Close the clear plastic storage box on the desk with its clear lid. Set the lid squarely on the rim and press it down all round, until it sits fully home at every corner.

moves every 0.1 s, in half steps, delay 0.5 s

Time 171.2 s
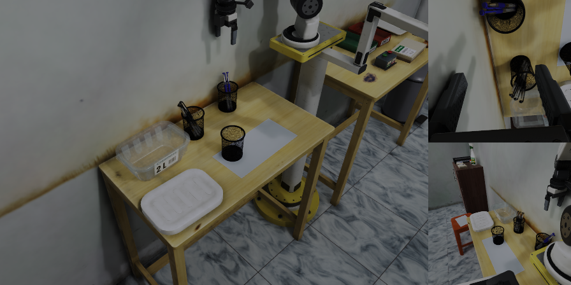C543 R510660551500600500567500425068

hold
R499504486
R497508466498500502496
R491514440497500503500
R489520419497500503496
R488524404497500505500
R489526398495502505500
R488526394495502505500
R486526395495500505495
R486526395493500506500
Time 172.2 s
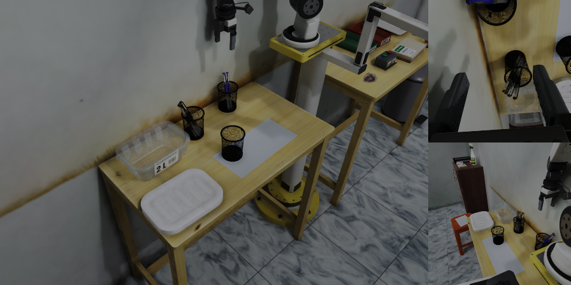C543 R508663540498600499566500425061

R486526395493500506497
R487524392495502505500
R488524394495502505497
R488526394495500505500
R486526395495500505500
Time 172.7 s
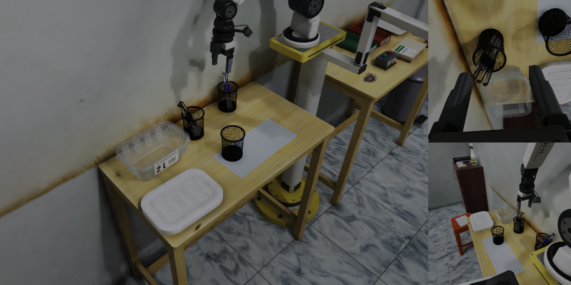C543 R505670513494600495566500425056

R486526395495500505500
R486526395495500505495
R488526394495500507500
R488524394495502507497
R486524397493500506500
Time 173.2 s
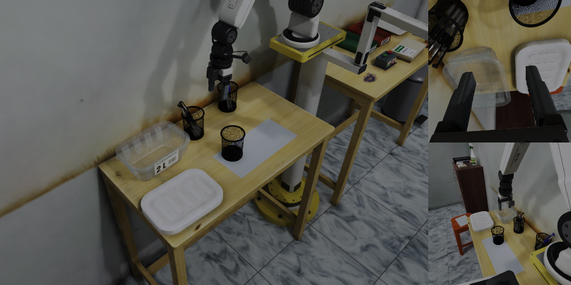C543 R501677485489599491565500424050

R486526397493500506497
R487532399
R489540400497500505500
R489554410497500503500
R490568422497500503500
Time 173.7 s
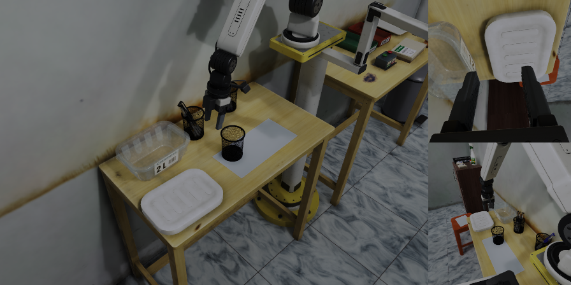C543 R498683457484598487565500424042

R492582434
R494592444
R494594452
R495590456
R495578466
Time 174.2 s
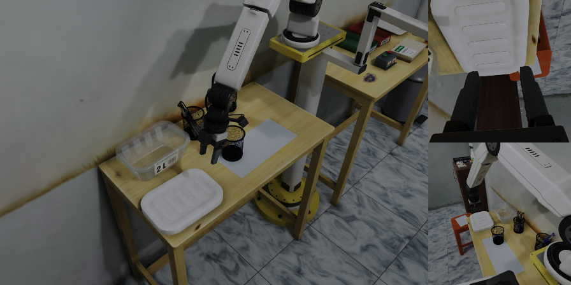C543 R495696432481597484565500424039

R498562482
R498538492
hold
hold
hold
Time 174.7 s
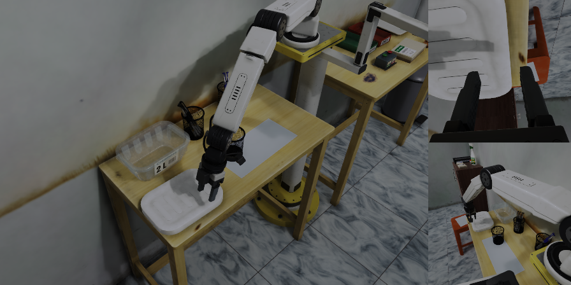C543 R494719420480597484565500424039

hold
R500510502
R500520502
R500522502
R500518500
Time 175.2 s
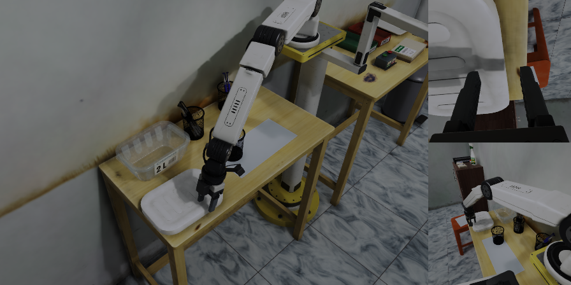C543 R493724419480597483565500424039

R500514500
R500512500
hold
hold
R500506502
R498500502500500498461
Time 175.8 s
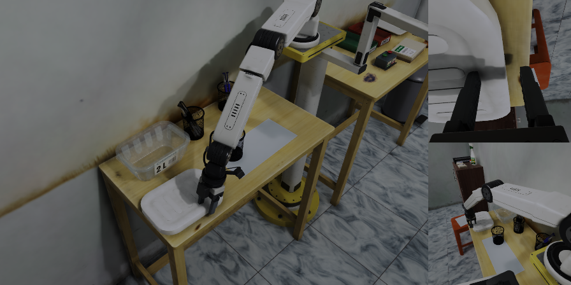C543 R493727419480597483565500424039

R495500505
R495500507
R497500505
hold
hold
hold
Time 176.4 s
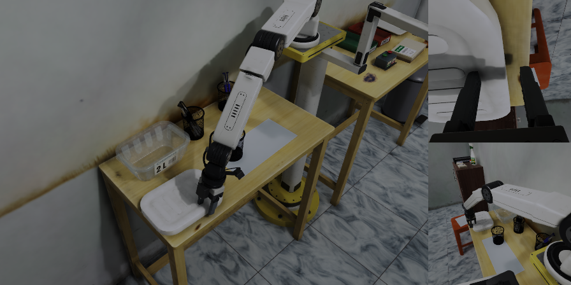C543 R493727419480597484565500424025

R500480500
R498458500
R497434503
R497420505
R497406507
R494404511
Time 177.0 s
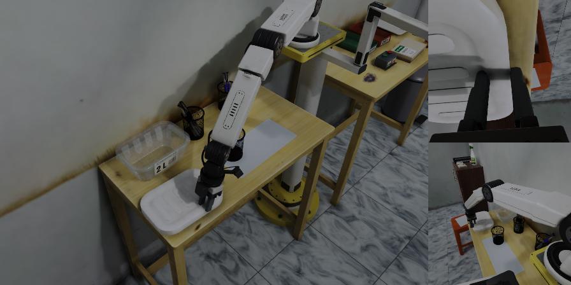C543 R493727420481597484565500424021

R482412528500498500500
R469428547
R459458568500496498500
R453486579499496496500
R449502587499496496500
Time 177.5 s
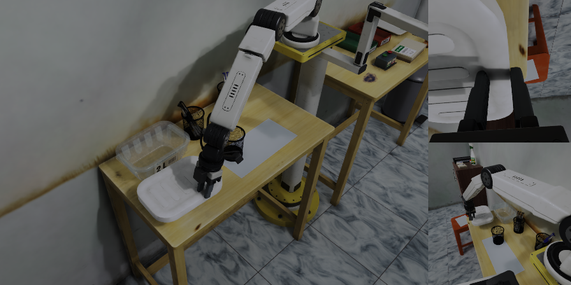C543 R492708421481597483565500424021

R449504587500496498500
R449504587500496498500
R448504585499496496500
R451506578501496496500
R459508566
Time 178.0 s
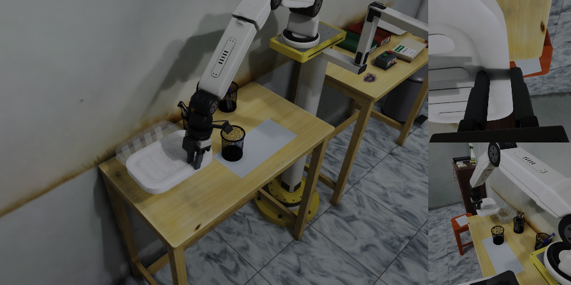C543 R482695437483597482567498426021

R473518545500498500500
R487524523
R496518509
R498506502
hold
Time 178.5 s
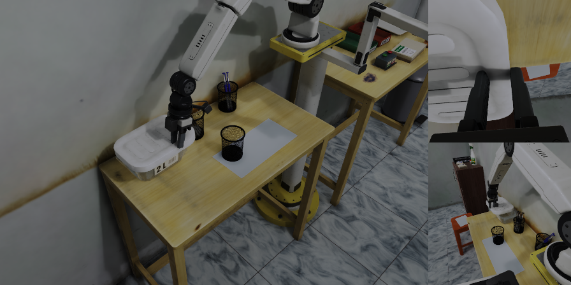C543 R469697458487597481569495428021

hold
R502504500502498500500
R502510502502498498500
R502512502
R502510502
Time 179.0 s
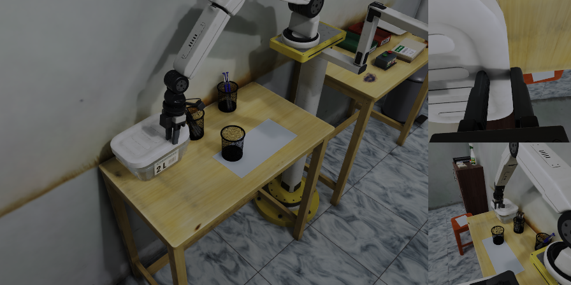C543 R466700463487597481570495429021

R506504499
R510502500
R508502500501500504500
R506506499501500506500
R504508499502500508500
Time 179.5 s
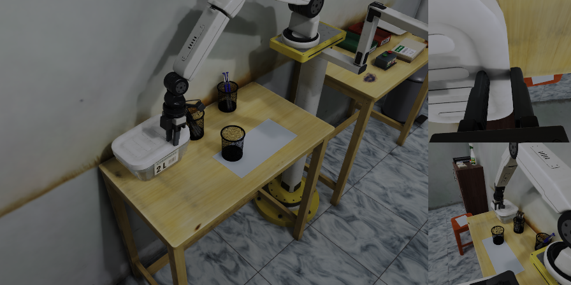C543 R467703464488597481570495429021

R502510500502500508500
R500508500
R500506500
R500504500
hold
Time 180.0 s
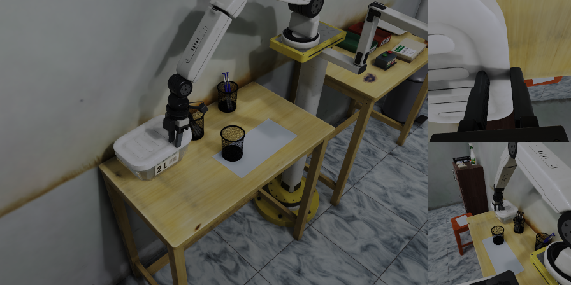C543 R469704463484597482571498429021

hold
R500500500500500500512
R500498500
hold
hold
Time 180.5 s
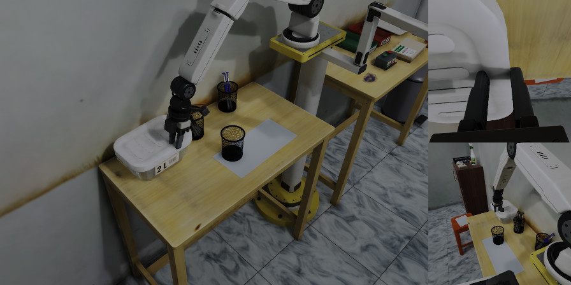C543 R469705463482597483570500429021

hold
R500490500500500498535
R498484500
R489486506510500490500
R480492512521500481500
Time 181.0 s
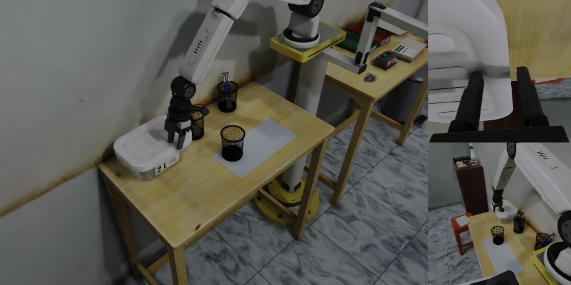C543 R469705463482597483570500429033

R473494516524500477500
R469494519522500477500
R450498523515500485500
R432504525
R437512522
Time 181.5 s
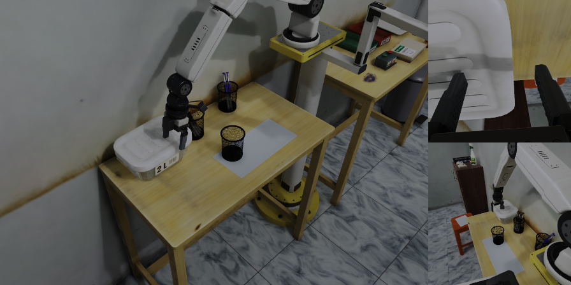C543 R467702464489599489571500429068

R458518515
R479522507
R493526504
R502532502
R507538505
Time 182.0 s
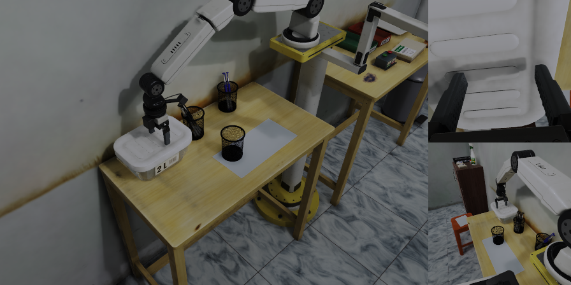C543 R453702470500600500570500429068

R509544506
R512548508
R514548509
R517556511
R517558511
